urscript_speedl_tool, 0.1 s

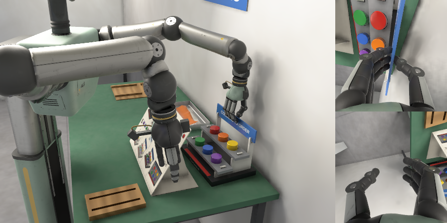R 15 486 685, 13 99 2, -17 0 99, 55, tips 0 -37 145, 23 35 147, 0 36 147, -23 35 146. L 291 592 1202, -3 100 -3, 90 4 44, 0, tips 0 11 145, 23 -5 146, 0 -7 146, -23 -8 147. Base. Camera 1617, 0 43 90, 100 -1 0

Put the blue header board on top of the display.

speedl(in_tool([0.000, 0.000, 0.000, 0.00, 0.00, 0.00]), a=5) # right
rq_move(142) # right
set_thumb([0.000, 0.000, 0.000]) # right
set_index([0.000, 0.000, 0.000]) # right
set_middle([0.000, 0.000, 0.000]) # right
set_ring([0.000, 0.000, 0.000]) # right
speedl(in_tool([0.000, -0.008, 0.020, 0.00, 0.00, 0.00]), a=5) # left
rq_move(255) # left
set_thumb([0.000, 0.000, 0.000]) # left
set_index([0.000, 0.000, 0.000]) # left
set_middle([0.000, 0.000, 0.000]) # left
set_ring([0.000, 0.000, 0.000]) # left
set_base([0.000, 0.000, 0.00])
